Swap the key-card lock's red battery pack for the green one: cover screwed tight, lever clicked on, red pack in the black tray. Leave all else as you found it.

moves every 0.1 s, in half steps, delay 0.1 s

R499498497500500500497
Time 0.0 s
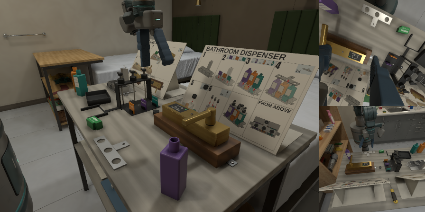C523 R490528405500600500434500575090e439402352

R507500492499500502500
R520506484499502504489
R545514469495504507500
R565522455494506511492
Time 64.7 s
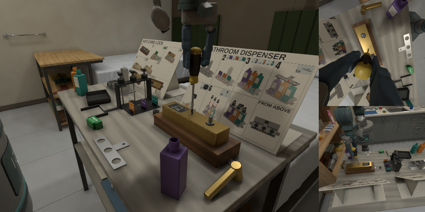C523 R521525384500600501400500490031e454407343

R519502488497372501500
R520502492498372499500
R520502497498372499500
R518502502499370497500
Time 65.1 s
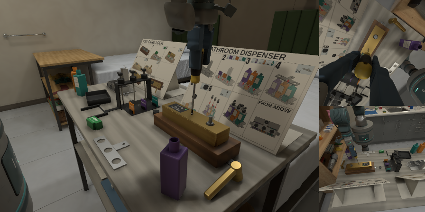C523 R526525383499600501444500417031e456409343

R517502506499370497500
R511502510499380497500
R506502506498422499500
R501502503498466499500
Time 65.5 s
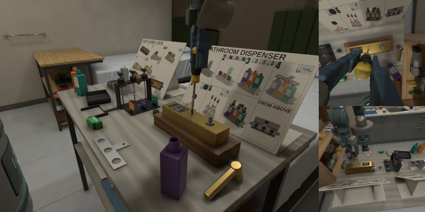C523 R529525385500600500524500403031e458411344

hold
hold
R497494497
R497488497
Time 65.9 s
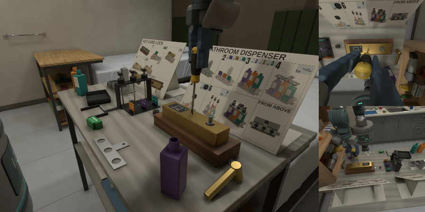C523 R529525385500600500530501405031e459411344

R497478497
R492472497499500497500
R476470496500510494500
R450472493502522488500
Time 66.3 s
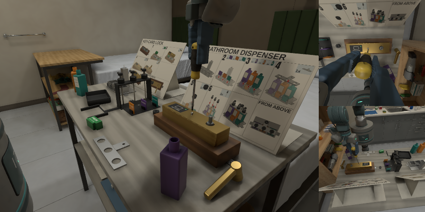C523 R529522384501600500530500404031e457410343

R419480491505538480500
R393494490504548476500
R387508496500552475500
R393518503498550476500
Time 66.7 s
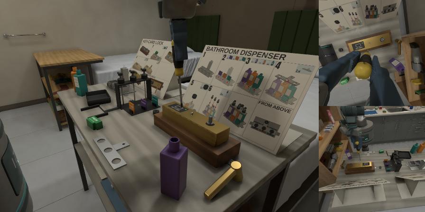C523 R512520383515599500503500400031e443398340

R405526511497546478500
R411532513497544478500
R414534516495544479500
R412538520493546478500
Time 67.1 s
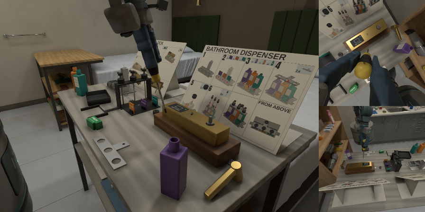C523 R493526385530595491472500404031e431394343

R409544530489552477500
R406550537487556476500
R409556547483558475500
R416560547483558477500
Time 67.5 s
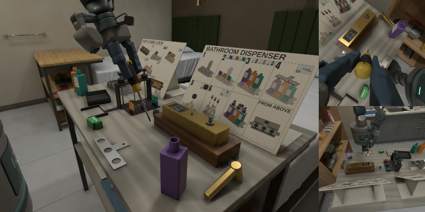C523 R475535392538588471440499420031e425399359

R432564542484550484500
R453568532489538490500
R469564527495520496500
R476560527502508501500
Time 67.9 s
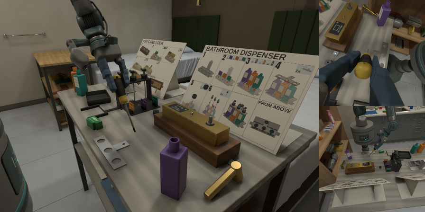C523 R463549400534579450418500443031e423416381

R474552531506500502500
R476550532508500503500
R476556532509498505500
R482562528510500508500
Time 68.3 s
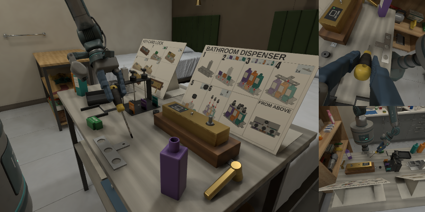C523 R458559407534580451417500444031e421426389

R483564524510500508500
R485564520510500508500
R486566516508500507500
R490564511508500507500
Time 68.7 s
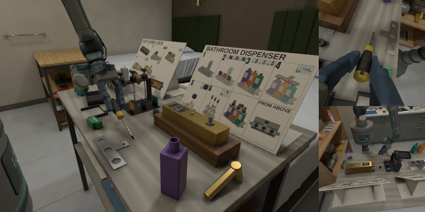C523 R455572412531583454417500444031e421435395

R494554506509500505500
R497538503509500505500
R497520501
R498506499505500504516
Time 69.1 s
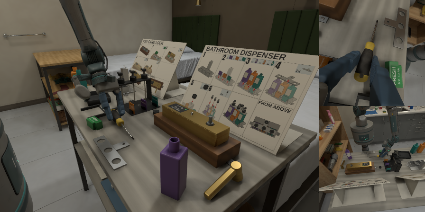C523 R453582414529585457417500444031e422442398

R499500497
hold
hold
hold
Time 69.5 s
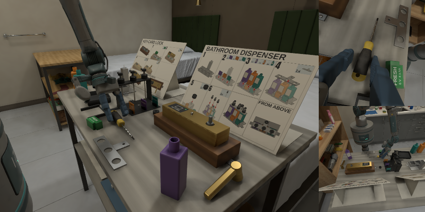C523 R453583414528586458417500444047e423443398

hold
hold
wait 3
R501496496
hold
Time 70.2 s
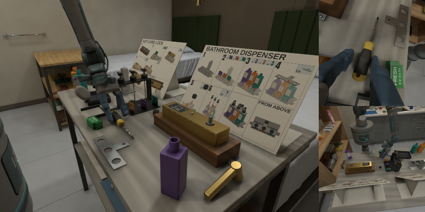C523 R453583414528587459417500444047e423442398

hold
R501498496
hold
hold
R497486497
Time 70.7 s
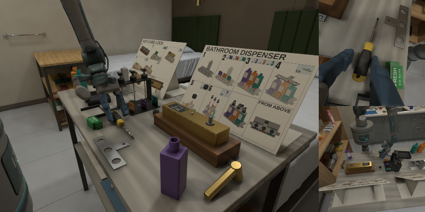C523 R454582414528587459417500444047e423442398

R494472494
R496450494
R503434492500500500508
R533428484505500504500
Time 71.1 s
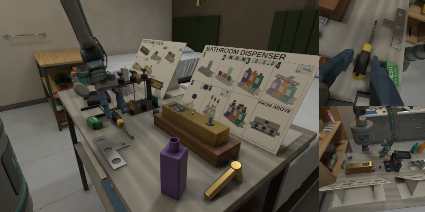C523 R453578413528587459417500444047e422438396

R566434468512500508519
R594450455517500512500
R603462449521500514510
R605468448521500514500
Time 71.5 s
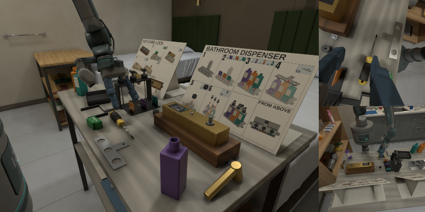C523 R464565408524591465417500444066e429425386

R607468449521500514500
R607474449521500514500
R610482447521498514500
R610490447521498514500
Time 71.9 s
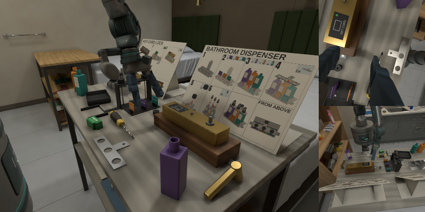C523 R485560398514597479418500443076e444418370

R610494447521498514500
R604498452519500513500
R592498456517500512500
R569498467514498509500
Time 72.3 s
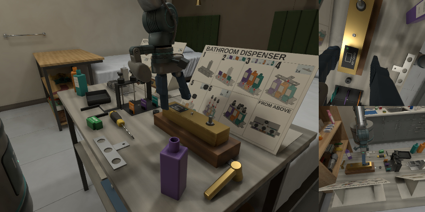C523 R507559388505600493418500443076e458419357

R546496478509498505500
R521498488
hold
R497498501501500498500
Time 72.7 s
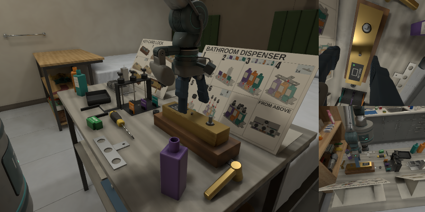C523 R518559383499600500418499442076e465422351

R497496501
hold
hold
hold
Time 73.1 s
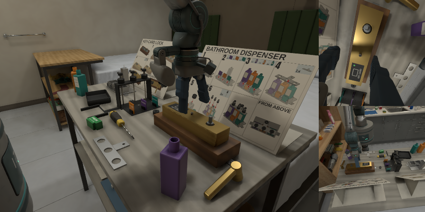C523 R518559383500600500418500442076e465422350

hold
hold
R496498501
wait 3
R497514501
R497532503500500500496
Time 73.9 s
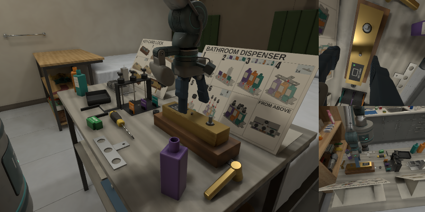C523 R518559383500600500418500442076e465421351

R497550503
R499552502500500500492
R501544503
R505530504
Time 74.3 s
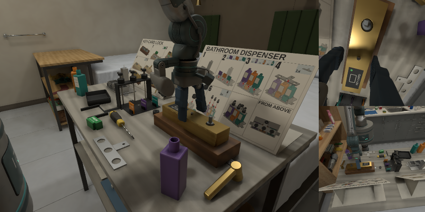C523 R518567384500600500418500442068e469427353

R503514503
hold
hold
hold
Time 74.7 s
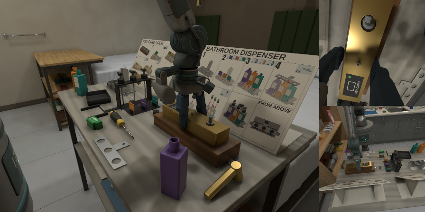C523 R519572384500600500418500442068e470431354

R498496499500500500460
R498496499500500500460
R498496499500500500460
R498498499500500500460
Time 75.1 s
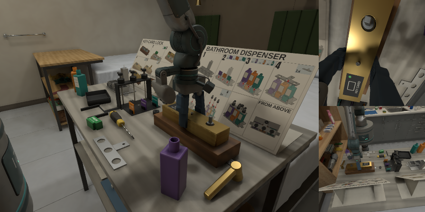C523 R519572384500600500418500442060e470431354

R498498499500500500490
R498498499500500500490
R498498499500500500490
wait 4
R498496499
R498492499
R498490499
R499488502
R497486501
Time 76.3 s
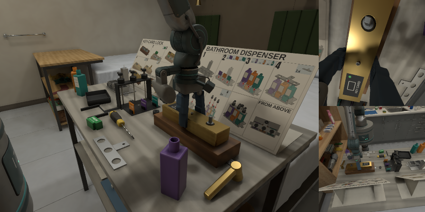C523 R519571384499600500418499442060e470430354

R498486499
R498488499
R498490499
hold
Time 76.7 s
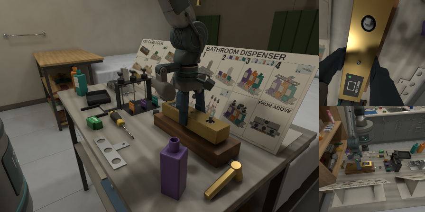C523 R519570384499600500418499442060e470429354

hold
hold
R498484499
R498470499
R498450499
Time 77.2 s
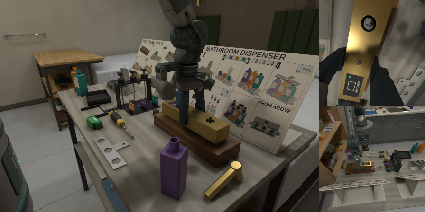C523 R519569384499600500418499442060e469429354

R498438499
R500428500
R495428496
R479440476
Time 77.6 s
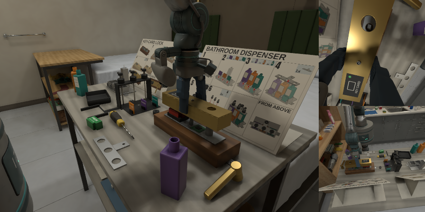C523 R519558384500600500418500442060e465422351

R460456450
R441480426
R434496417
R432516415
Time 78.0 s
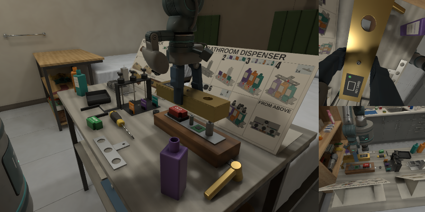C523 R513549376500600500418500442060e459412345

R439530421
R454560444
R475586470
R491594490
